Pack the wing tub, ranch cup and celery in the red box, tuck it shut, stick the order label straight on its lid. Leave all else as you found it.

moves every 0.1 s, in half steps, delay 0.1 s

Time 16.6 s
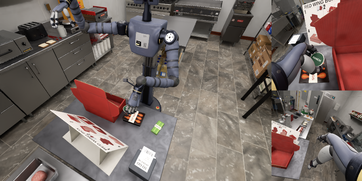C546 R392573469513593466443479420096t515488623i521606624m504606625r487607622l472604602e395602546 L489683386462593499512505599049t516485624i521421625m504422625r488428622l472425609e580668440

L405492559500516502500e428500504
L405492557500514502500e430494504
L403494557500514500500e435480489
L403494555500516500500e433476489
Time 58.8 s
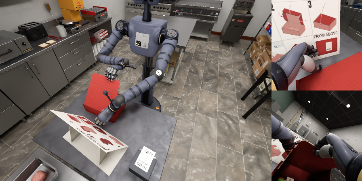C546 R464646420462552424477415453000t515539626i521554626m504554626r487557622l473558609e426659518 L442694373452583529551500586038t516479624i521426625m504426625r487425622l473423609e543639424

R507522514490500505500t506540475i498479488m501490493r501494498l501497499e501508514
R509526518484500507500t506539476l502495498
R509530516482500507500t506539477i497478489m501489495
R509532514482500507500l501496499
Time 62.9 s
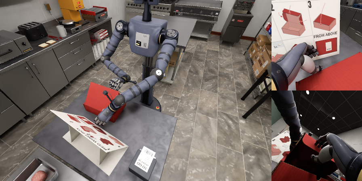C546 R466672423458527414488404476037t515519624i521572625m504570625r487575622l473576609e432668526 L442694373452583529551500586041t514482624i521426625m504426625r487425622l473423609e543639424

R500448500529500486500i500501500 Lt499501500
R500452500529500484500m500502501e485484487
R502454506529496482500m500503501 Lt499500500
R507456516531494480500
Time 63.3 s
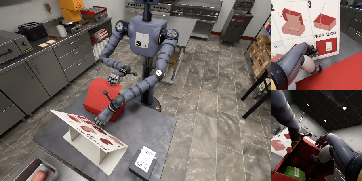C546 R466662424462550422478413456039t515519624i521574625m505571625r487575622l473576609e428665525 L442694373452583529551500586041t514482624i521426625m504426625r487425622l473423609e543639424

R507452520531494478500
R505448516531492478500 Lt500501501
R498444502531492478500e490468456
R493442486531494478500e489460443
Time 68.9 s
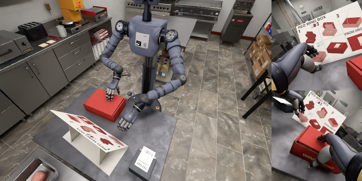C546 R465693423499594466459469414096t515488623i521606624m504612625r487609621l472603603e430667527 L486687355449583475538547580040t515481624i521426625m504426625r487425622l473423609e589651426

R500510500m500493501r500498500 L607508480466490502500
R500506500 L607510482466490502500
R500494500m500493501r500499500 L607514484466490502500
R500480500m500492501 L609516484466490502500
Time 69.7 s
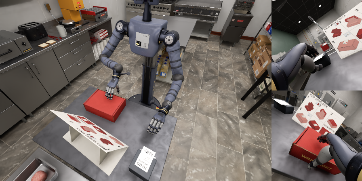C546 R464688423500594466459469414096t515488623i521606624m504603626r487607621l472603603e428665527 L532689346454557433528582551040t515481624i521426625m504426625r487425622l473423609e596676460

R430468536506492492500m500502499e438454547 L538520496486494501500
R422476540507490490500 L512508499
R420476540507490490500
R422474540508490492500
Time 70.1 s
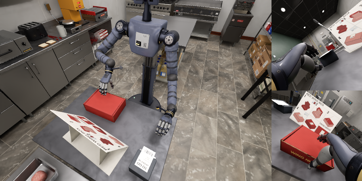C546 R450681430507595471463476411096t515488623i521606624m504606625r487607621l472603603e416656536 L542693344456550425526587543040t515481624i521426625m504426625r487425622l473423609e588680466

R424476540508490492500
R424478538507490490500
R434482532506492492500
R449484525504494494500
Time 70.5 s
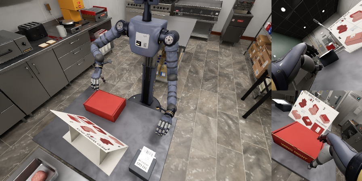C546 R434676439515596477468483407096t515488623i521606624m504606625r487607621l472603603e406644549 L542693344456550425526587543040t515481624i521426625m504426625r487425622l473423609e588680466

R473490515
R490496505502500498500 L502502500
R500500500
hold
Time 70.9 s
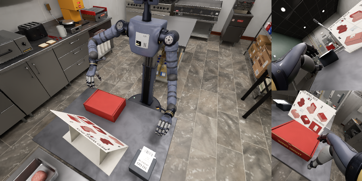C546 R427674443519596479470486406096t515488623i521606624m504606625r487607621l472603603e403638554 L542693344456550425526587543040t515481624i521426625m504426625r487425622l473423609e588680466

hold
hold
hold
R500502500
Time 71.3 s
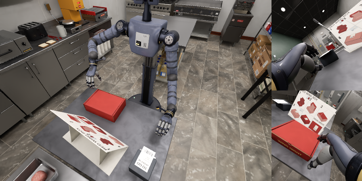C546 R427674443519596480470486406096t515488623i521606624m504606625r487607621l472603603e403638554 L542693344456550425526587543040t515481624i521426625m504426625r487425622l473423609e588680466

hold
R500502500
hold
hold
hold
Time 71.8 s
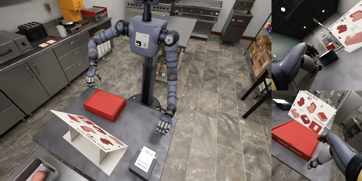C546 R427674443519596480470486406096t515488623i521606624m504606625r487607621l472603603e403638554 L542693344456550425526587543040t515481624i521426625m504426625r487425622l473423609e588680466

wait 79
B507500500
B521500500
B533500500
B536500499
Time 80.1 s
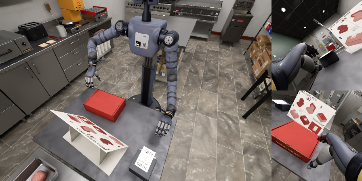C546 R425673439519596479470485406096t515488623i521606624m504606625r487607621l472603603e401638550 L540692341456549425525587542040t515481624i521426625m504426625r487425622l473423609e586680462

B527500499
hold
hold
hold
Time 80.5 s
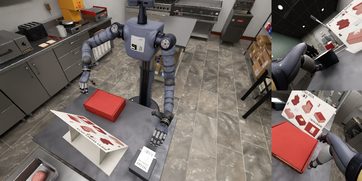C546 R418676428520596480470487406096t515488623i521606624m504606625r487607621l472603603e396638541 L533694329457551426526586544040t515481624i521426625m504426625r487425622l473423609e580680453

hold
hold
hold
hold
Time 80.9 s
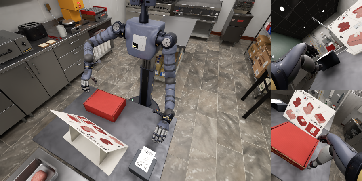C546 R420674431519596479470486406096t515488623i521606624m504606625r487607621l472603603e396638541 L535693332456550425526587543040t515481624i521426625m504426625r487425622l473423609e581680453

hold
hold
hold
hold
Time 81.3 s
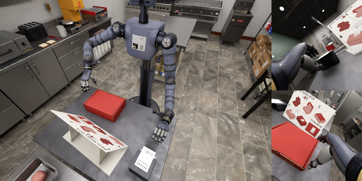C546 R420674431519596479470486406096t515488623i521606624m504606625r487607621l472603603e396638541 L535692332456550425525587543040t515481624i521426625m504426625r487425622l473423609e581680453

hold
hold
hold
hold
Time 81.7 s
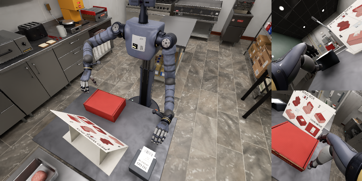C546 R420675430519596480470486406096t515488623i521606624m504606625r487607621l472603603e396638541 L534693332456550425526587543040t515481624i521426625m504426625r487425622l473423609e581680453

hold
hold
hold
hold
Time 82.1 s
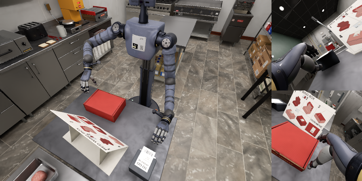C546 R420674430519596480470486406096t515488623i521606624m504606625r487607621l472603603e396638541 L534693332456550425526587543040t515481624i521426625m504426625r487425622l473423609e581680453

hold
hold
hold
hold
hold
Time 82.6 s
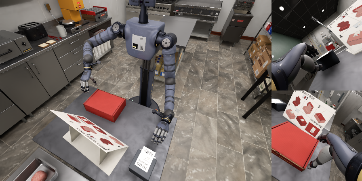C546 R420674431519596480470486406096t515488623i521606624m504606625r487607621l472603603e396638541 L534693332456550425526587543040t515481624i521426625m504426625r487425622l473423609e581680453

hold
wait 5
R500500498t500508501i500494501m500496500r500496500l500497502 L491502486t500497500i500503500m500503500r500504500l500504500
R498502496t500510501i500490501m500494500r500494500l500496502 L482504471t500495500i500505500m500505500r500506500l500506500
R498504494m500494500l500496502 L476504461t500495500i500505500m500505500l500506500
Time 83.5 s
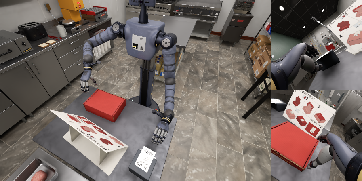C546 R420674431519596479470486406096t515490623i521604624m504605625r487606621l472603603e396638541 L534693331456550425526587543039t515480624i521426625m504427625r487426622l473424609e580680452

R498504494t500506500i500493500m500494500r500495500l500495502 L476504459t500495500i500505500m500505500r500506500l500505500
R498504496t500506500i500493500m500494500r500494500l500495502 L478502461t500496500i500505500m500505500r500506500l500505500
R498502498t500507500i500493500m500494500r500494500l500495502 L482502465t500496500i500505500m500505500r500506500l500505500
R498504496t500507500i500493500m500494500r500494500l499494501 L484500471t500495500i500505500m500505500r500506500l500505500
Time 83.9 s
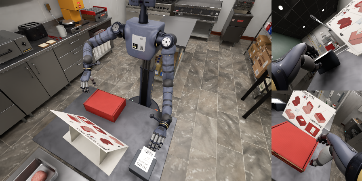C546 R419675429519596480470486406079t515500624i521593625m504597625r487598621l473593608e396639540 L529694322456550425526587543026t515474625i521433625m504433625r487434622l472432609e573677443

R498504494t500507500i500493500m500495500r500494500l499495501 L487500477t500495500i500505500m500505500r500506500l500505500
R498504492t500506500i500494500m500495500r500494500l499497500 L491500486t500495500i500505500m500505500r500506500l500505500
R498504492t500505500i500494500m500495500r500494500l499501499 Lt500495500i500505500m500505500r500506500l500504500
R498506494t500505500i500494500m500495500r500494500l499503498 L500500500t499495500i500506500m500505500r500506500l500505500
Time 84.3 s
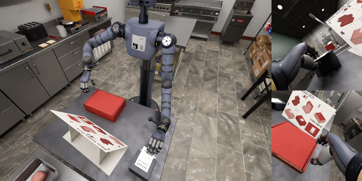C546 R418676428519596480470486406063t515509624i521584625m504590625r487590621l473583611e396639539 L526694317456550425526587543014t516469625i521439626m504439625r487441622l472438609e569674438

R498506494t500504500m500495500r500495500l499504498 Lt499495500i500506500m500505500r500506500l500505500
R496504492500498500500t500504500i500495500m500495500r500495500l499507498 Lt500495500i500506500m500506500r500502499l500505500
R496504492t500504500i501496500m500495500r500495500l499508498 Lt500495500i500501500m500501500l500505500
R498506492t500504500i501496500m500495500r500495500 Lt500494500i500500499m500500499
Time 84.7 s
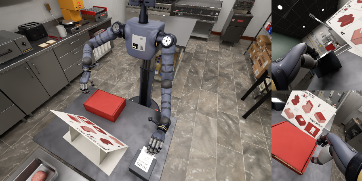C546 R418677427519596480470486406052t515514624i520577625m504584625r488584621l473583611e397640538 L526694317456550425526587543003t515463625i521445626m504444626r487447622l472444609e569674438

R498504492t500504500i500496500m500495500r500495500 Lt501495498i500505498m500503498l501505500
R498502492t500504500i500496500m500495500r500495500 Lt501490496i499510497m500506498r500501500
R498502494i500496500m500495500r500495500 L500498500t502485494i499514496m500509497r501502499
R498504496t500503500i500496500m500495500r500495500 L500486500t501485494r501502499
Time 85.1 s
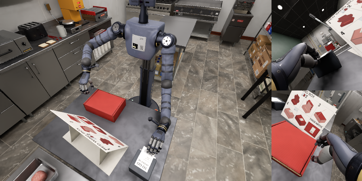C546 R417678425520596480471486405042t515518624i521572625m504578625r488577621l472590609e397641537 L526694317456550425526587543001t515460624i521445626m504444626r487447621l473449609e569674438

R498504496t500503500i500496500m500495500r500495500 L502472502i499512495r501503499
R498502496i500496500m500496500r500495500 L506452506r500502499
R500500498t500503500i500496500m500496500r500495500 L511434513m501505497r499500500
Rt500503500i500496500m500496500r500495500 L513422523r500499500
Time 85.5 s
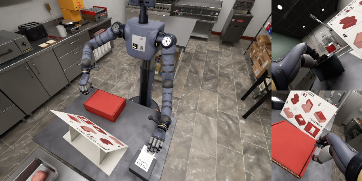C546 R416679424520596480471486405033t515522624i521567625m504572625r488571621l472590609e397641536 L526688317457550425526587543000t515458623i521448625m503447626r488449620l473450609e573675439

R500500500t500503500i500496500m500496500r500495500 L514418531500500502500
Rt499503500i500496500m500496500r500495500 L502422544
Rt499503500i500496500m500496500r500495500 L485432559
Rt500503500i500496500m500496500r500495500 L462458574500498500500
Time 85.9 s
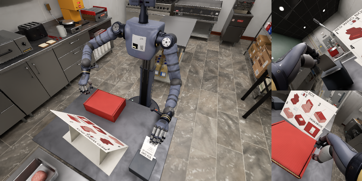C546 R417679424519596480471486405025t515525624i521562625m504567625r488565621l472590609e397641536 L528671324457550425525587543000t515458623i521448625m504447625r488448620l473450609e591672441

Rt500503500i500496500m500496500r500495500 L442480585
Rt500504500i500496500m500496500r500495500 L433494590500498500500e494522540
Rm500496500 L431498588500498500500e484524541
Rt500504500m500495500 L431500588500498500500e472528544
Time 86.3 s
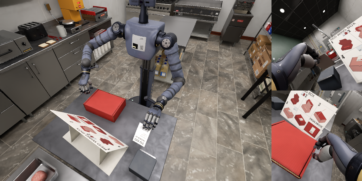C546 R416679424519596480471486405016t515529624i521558625m504562625r488559622l472590609e397641536 L518665342458550425524586544000t515458623i521448625m504447625r488448620l473450609e597674448

Rt500503500m500495500 L433500588498498500500e464530548
Rt500503500 L431500590498496500500e459528550
Rt500504500 L431498590e451526553
L431500588500498500500
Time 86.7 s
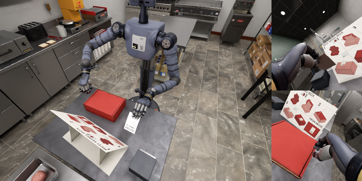C546 R417679424519596480471486405008t515533624i521556625m504556625r488557621l472590609e397641536 L503665361460550423523587544000t515458623i521448625m504447625r488448620l473450609e589680458

Rt500504500 L431500588e445522557
Rt500501500i500499500 L431500588500498500500e460512536
Rt500506498i500496499m500498499 L431500588e476504509
Rt500501500i500499500m500499500l500493500 L431500588500498500500e479500489
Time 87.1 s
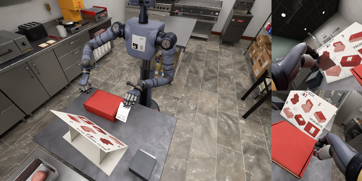C546 R416679424519596480471486405004t515537624i521556625m504556625r488557621l472590609e397641536 L488665380461550422523587544000t515458623i521448625m504447625r488448620l473450609e579684469

Rt500507498i500497499m500498499l500485500 L431500588502498500500e475500479
Rt501511496i499496498m500498499l500479500 L428502584502498500500e462500470
Rt500498501i500502501m500502501l500494500 L426504578500498500500e450498469
Rt500498501i500500501m500501501l500499500 L419506566e435498489
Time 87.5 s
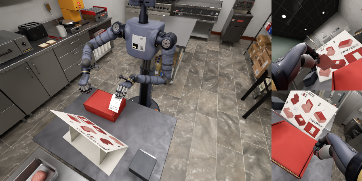C546 R417679424519596480471486405000t515542623i521553624m504554624r488557621l472575609e397641536 L473665399462550422521587545000t515458623i521448625m504447625r488448620l473450609e573684466

Rl501494500 L415510555e423498512
Rt500497501i500501500m500501500l501486500 L414514547e421498520
L424520540e432492504
Rl500492499 L454536530e465492486
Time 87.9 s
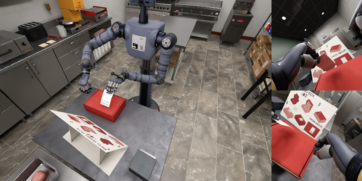C546 R416679424519596480471486405000t515540624i521554625m504555625r488557621l472566610e397641536 L455667412463550421521587545000t515458623i521448625m504447625r488448620l473450609e557684466

L485550521e495498490
L507552520e512504503
L513546521
L511540521t502489496m500506497
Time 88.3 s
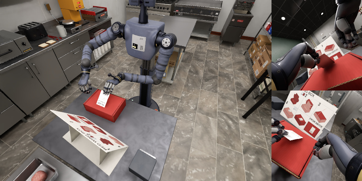C546 R416679424519596480471486405003t515538624i521556625m504556625r488557621l472558609e397641536 L449677417463550421521587545000t515458623i521448625m504447625r488448620l473450609e554683465

L507534516
L502520508
hold
hold
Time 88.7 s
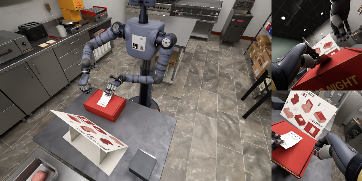C546 R416679424519596480471486405003t515538624i521556625m504556625r488557621l472558609e397641536 L451683421463550422521587545000t515458623i521448625m503447625r488448620l473450609e556684467

hold
hold
hold
R500498498
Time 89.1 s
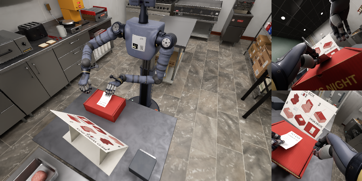C546 R416679424519596480471486405003t515538624i521556625m504556625r488557621l472558609e397641536 L451684421463550422521587545000t515458623i521448625m503447625r488448620l473450609e556684467

hold
hold
hold
R515504489506502500500
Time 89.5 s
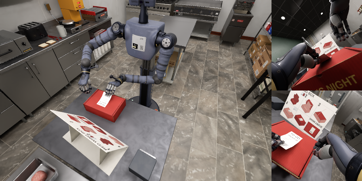C546 R416679424519596480471486405003t515538624i521556625m504556625r488557621l472558609e397641535 L451684421463550422521587545000t515458623i521448625m503447625r488448620l473450609e556684467

R533508474514504499500
R548512459520508499500
R559514449526510499500
R565516444528510499500
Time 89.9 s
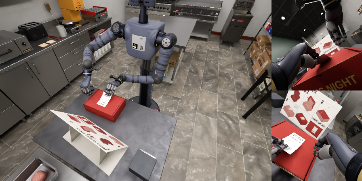C546 R422680419520597488468495406003t515538624i521556625m504556625r488557621l472558609e400644526 L451683421463550422521587545000t515458623i521448625m503447625r488448620l473450609e556684467

R565514444528510501500
R561514451526510501500
R556514457522508499500
R537520474514506499500
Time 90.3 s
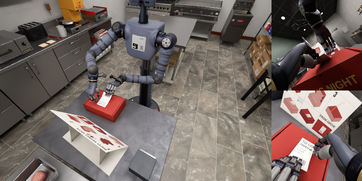C546 R436684408521598506461514409003t515538624i521556625m504556625r488557621l472558609e408646503 L451684421463550422521587545000t515458623i521448625m503447625r488448620l473450609e556684467

R518526491506502500500e513500481 Lt501489495
R506528502502500500500
R500524504
hold
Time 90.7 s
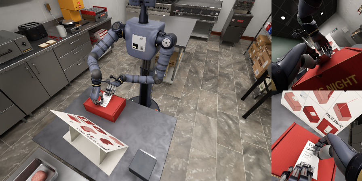C546 R441688405521597513459521411002t515538624i521555625m504555624r488556621l472558609e413646496 L451684421463550422521587545000t515458623i521448625m503447625r488448620l473450609e556684467

R502518506i500502501
Ri500503501m499504502
Rm499504503r499502502
Ri500504501m499505503 Lt500491497i499508497m501504498
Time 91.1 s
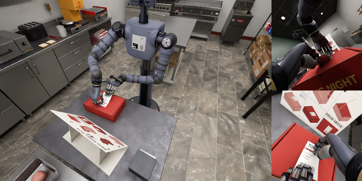C546 R441689405521597512458520411001t515538624i521553625m504553624r488555621l472558609e413647496 L451684421463550422521587545000t515458623i521448625m503447625r488448620l473450609e556684467

Lt500497499i500503499m500501499
Ri501505502m500506504r500503502 Lt500501500i500499500m500499500r500499500l500499500
Lt500502500i500498500m500498500r500497500l500497500
Ri501505502m500507504r500504502 Lt500503500i500497500m500497500r500496500l500496500
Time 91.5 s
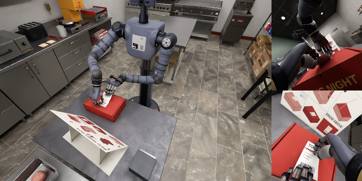C546 R441688405520597512458520411001t515538624i521554625m504553624r487555621l472558609e413647496 L451684421463550422521587545000t515459623i521447626m504447625r488448620l473450609e556684467

R500520506 Lt500504500i500495500m500495500r500495500l500495500
Rm500507504 Lt500508500i500492500m500492500r500493501l500491500
Ri500506501m500508504r499504501 Lt501509501r500494501
Lt501509501l500493500
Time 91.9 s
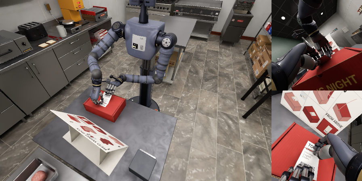C546 R441688405520597512458519411002t515538624i521554625m504554624r488555622l472558609e413647496 L451683421463550422521587545008t515465623i521442625m504441625r488442621l473444609e556684467

Rm499509504 Lt501507500r499498500l500495500
Rr500504501 Lt501504500
L502500506t500502500
Ri501505502m499509505 L505500514t500500501
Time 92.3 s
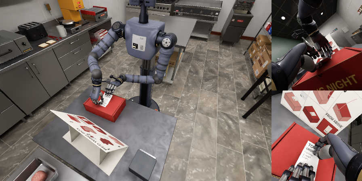C546 R441688405520597512458520411003t515538624i521556625m504554624r487556621l472558609e413647496 L451683421463550422521587545022t515474624i521438625m504437625r487438621l473436609e556684467

Rm499510505 L507500520t499498500
Rr499504502 L509498524t499497500
Rm499512505 L511498525t499497499
L513498527t498497499
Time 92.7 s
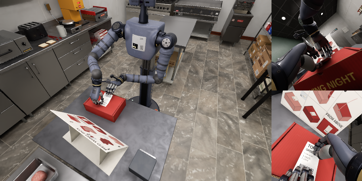C546 R442688405521597512458520411001t515538624i521554625m504553624r488556621l472558609e413647496 L453684423463549421521587545021t517474625i521438625m504437625r487438621l473436609e557684468

Ri500508503m500514506 L518496539t497497499
L528494545t497497499
Ri500507502m500514506 L551490523t497497499
Rm500513506r500504502 L573488486t500499500
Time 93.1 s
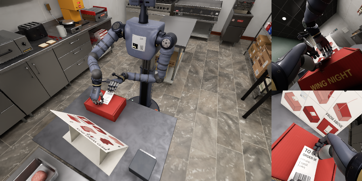C546 R442688405521597512458520411002t515538624i521555626m504555625r487556621l472558609e413647496 L456683431462549422521587545018t515471624i521438625m504437625r487438621l473436609e561685472

Rm499512505 L580490458
Rr500502501 L581490448t501501500e582490466
Rr500502501 L581488446e584484464
L581488446e584478466
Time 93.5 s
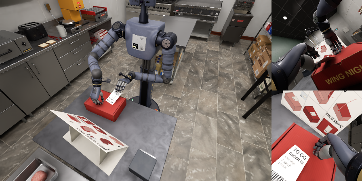C546 R442688405520597512458520411003t515538624i521556626m504555625r487557622l472558609e413647496 L473680425462550422521587545017t515470624i521438625m504437625r487438621l473436609e578684468

Rm499513505 L581488448e584474468
Ri501505501 L579488450e581468470
Rr500502501 L568490454e569468474
L550494465e551472481
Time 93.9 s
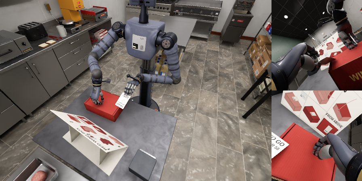C546 R442688405520597512458520411003t515538624i521557626m504556625r487557622l472558609e413647496 L492677414462550422521587545018t515471624i521438625m504437625r487438621l473436609e596678461

Ri501504501 L525498481
hold
Rm499514506r500501501 L498500496
Ri500503501
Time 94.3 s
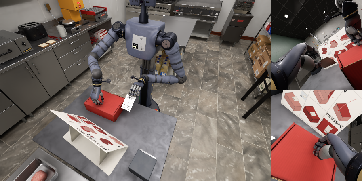C546 R442688405520597512458520411003t515538624i521557626m504555625r488557622l472558609e413647496 L499676410462550422521587545018t515471624i521438625m504437625r487438621l473436609e603674458

hold
Rr500502500
hold
Ri500502501
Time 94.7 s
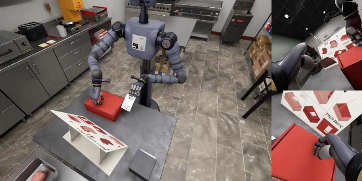C546 R442688405520597512458520411003t515538624i521557626m504555625r488557622l472558609e413647496 L499676410463550422521587545018t515471624i521438625m504437625r487438621l473436609e603674458

Rm499515506r499501500
Lt500499501
hold
Ri500502500r500500501
